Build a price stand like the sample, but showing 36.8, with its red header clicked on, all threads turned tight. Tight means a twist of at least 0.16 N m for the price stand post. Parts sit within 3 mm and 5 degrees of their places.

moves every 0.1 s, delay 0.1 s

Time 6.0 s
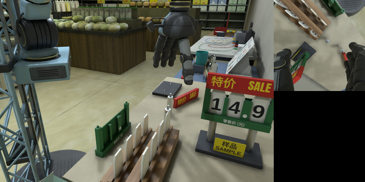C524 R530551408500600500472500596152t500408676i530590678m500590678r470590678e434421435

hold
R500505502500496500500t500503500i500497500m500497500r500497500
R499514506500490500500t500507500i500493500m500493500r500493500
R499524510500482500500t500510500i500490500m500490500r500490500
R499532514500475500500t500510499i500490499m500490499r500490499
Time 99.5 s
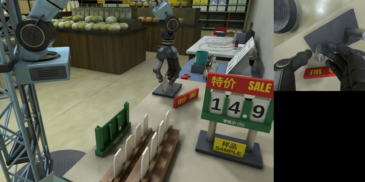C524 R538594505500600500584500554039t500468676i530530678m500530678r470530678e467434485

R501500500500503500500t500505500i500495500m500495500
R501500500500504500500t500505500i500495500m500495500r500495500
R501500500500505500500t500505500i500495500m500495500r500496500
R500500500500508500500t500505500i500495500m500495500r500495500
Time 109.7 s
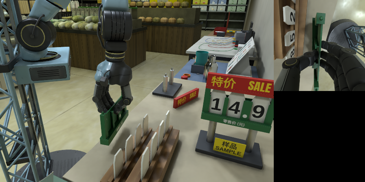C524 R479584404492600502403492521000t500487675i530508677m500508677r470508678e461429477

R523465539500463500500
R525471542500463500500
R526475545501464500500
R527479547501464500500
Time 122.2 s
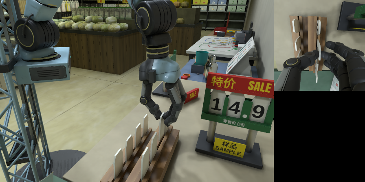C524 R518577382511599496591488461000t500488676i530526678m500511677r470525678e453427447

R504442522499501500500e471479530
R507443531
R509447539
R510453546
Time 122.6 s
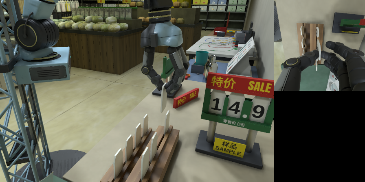C524 R520554391512599495591487461000t500488676i530526678m500511677r470525678e441419458

R511460553
R512466557
R513472559
R514478561501501501500
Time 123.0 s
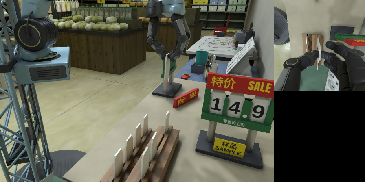C524 R524537411512599494591487460000t500488676i530526678m500511677r470525678e428413467

R514483564
R514486565
R514489565500500500500
R514492565
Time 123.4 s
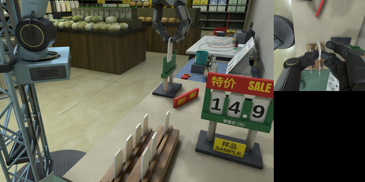C524 R530529437511599495591488459000t500488676i530526678m500511677r470525678e422411473

R514496565
R515498566
R515501565
R515502566501501500500
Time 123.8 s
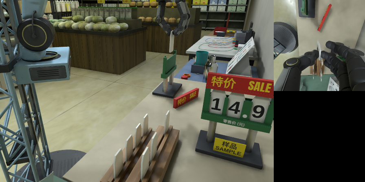C524 R535527461511599494591488459000t500488676i530526678m500511677r470525678e422411478

R514504565
R514507565
R514509565
R514511565
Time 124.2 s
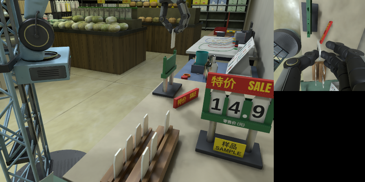C524 R541528488511599495590488458000t500488676i530526678m500511677r470525678e428413486

R514513563
R513515559
R512516551
R509516543500501499500
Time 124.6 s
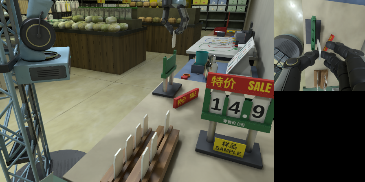C524 R548534517510599495590488458000t500488676i530526678m500511677r470525678e437418496

R507516530
R504514520
R502509508
hold
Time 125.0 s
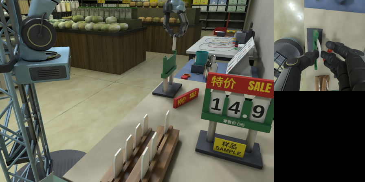C524 R551540531511599494590488458000t500488676i530526678m500511677r470525678e443422503

R500500500
hold
hold
R500501500501499500500
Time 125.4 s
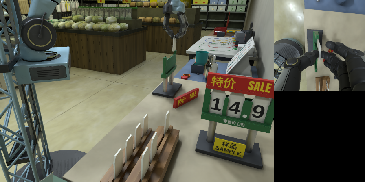C524 R551541532511599494590488458000t500488676i530526678m500511677r470525678e443423503

R499503500502499501500
R499505500
R500505500
R500505500
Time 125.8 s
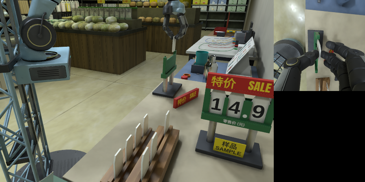C524 R551542532510599496590489458000t500488676i530526678m500511677r470525678e444423503

R500505500
R500506500
R500506500
R500505500
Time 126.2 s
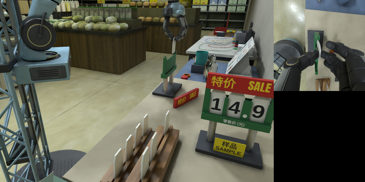C524 R551544533510599496590489458000t500488676i530526678m500511677r470525678e445423503

R500505500
R500505500
R500505499
R501505499
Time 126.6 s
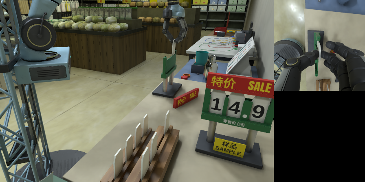C524 R551547533510599496590489458000t500488676i530526678m500511677r470525678e445424504

R501505500
R500506500
R499505500
hold
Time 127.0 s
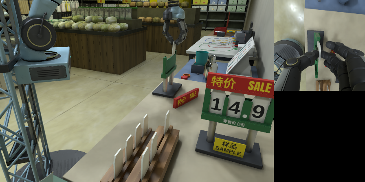C524 R551549532510599496590489458000t500488676i530526678m500511677r470525678e446424504

hold
R500500500
hold
R500501500
R500506500
R500512500
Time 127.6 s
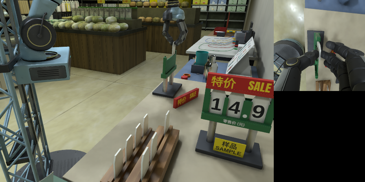C524 R551550532510599496590489458000t500488676i530526678m500511677r470525678e446425504

R500517500
R500519500
R500518500
R500517500
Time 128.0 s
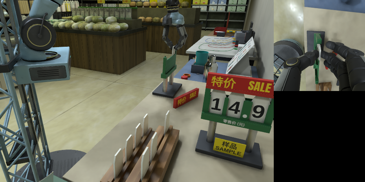C524 R551556532510599496590489458000t500488676i530526678m500511677r470525678e449426506

R500514500
R500511501
R500508501
R500506500
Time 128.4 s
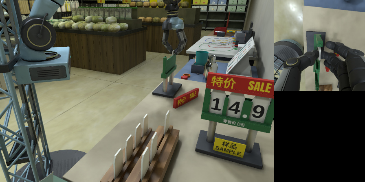C524 R551562532510599496590489458000t500488676i530526678m500511677r470525678e451428507

R500503500
hold
hold
Rt500501499m500496498
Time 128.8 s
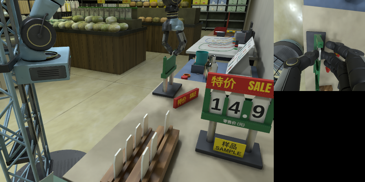C524 R551564532510599496590489458000t500488676i530526678m500511677r470525678e452429507

Rt500501500m500499500
Rt500500499m500499500
Rt500500499i500501500m500499500r500501500
R500497500t500499500i500502500m500500499r500502500
R500493500i500502500m500501499r500502500
R500488500t500497500i500504500m500503499r500504500
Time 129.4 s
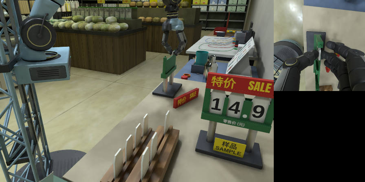C524 R551563532510599496590489458003t500486676i530527678m500513678r470526678e452429507

R500484499t500491500i500506500m500509500r500507500
R498480495t500486500i500507500m500512501r500508500
R496479489i500504500m500509501r500505500
R492483479t500493500i500501500r500501500
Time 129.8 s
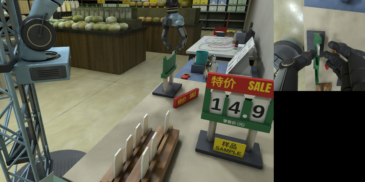C524 R550556531510599496590489458023t500477676i530533679m500523678r470534678e449426506

R489488470i500498500r500499500
R486493462r500498500
R484496457i500497500r500497500
R482499452i500497500r500497500
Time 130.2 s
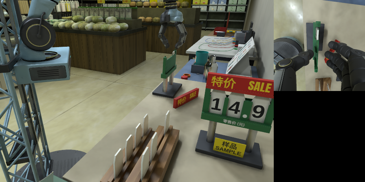C524 R546552518511599496590489458029t500472676i530532679m500525678r470533678e443422499

R481500448i500497500r500497500
R479501444i500497500r500497500
R478502441499499500500i500497500r500497500
R477504440i500497500r500497500
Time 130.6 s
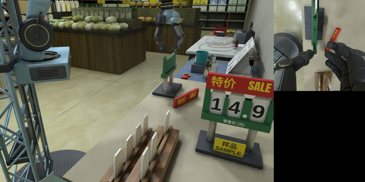C524 R537552497511599496590489458029t500472676i530529678m500525678r470529678e436417490

R478505439r500497500
R478506439
R478507440
R478507440
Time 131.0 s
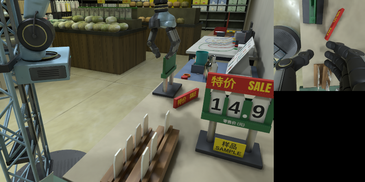C524 R528554472511599496591489459029t500472676i530526678m500525678r470526678e430414481

R478508440
R478508440500500500500
R478508441
R478509440
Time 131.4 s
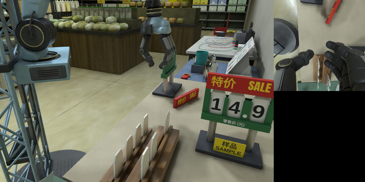C524 R519557447511599496591488459029t500472676i530526678m500525678r470526678e427412474

R478510441499499500500
R478510440
R478510440
R478511440
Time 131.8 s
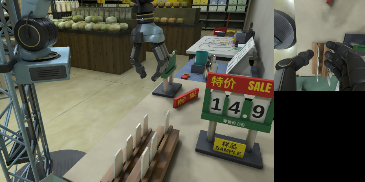C524 R511561425511599496591488460029t500472676i530526678m500525678r470526678e428413467

R479512441
R479512441
R478513441
R478513441
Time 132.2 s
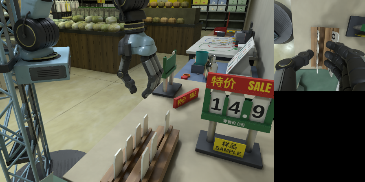C524 R501566397511599496591488460029t500472676i530526678m500525678r470526678e432415457

R478514442
R480514444499499499500
R481516447
R483515453
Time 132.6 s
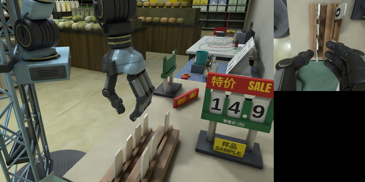C524 R492572374512599496591488461029t500472676i530526678m500525678r470526678e437419444

R486515462
R490514473
R493513482
R497508491
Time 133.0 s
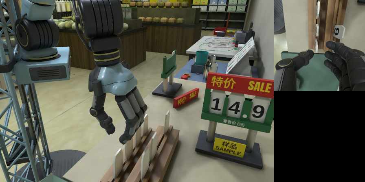C524 R487578359512599496591488461029t500472676i530526678m500525678r470526678e440424433

R499503497
hold
hold
hold
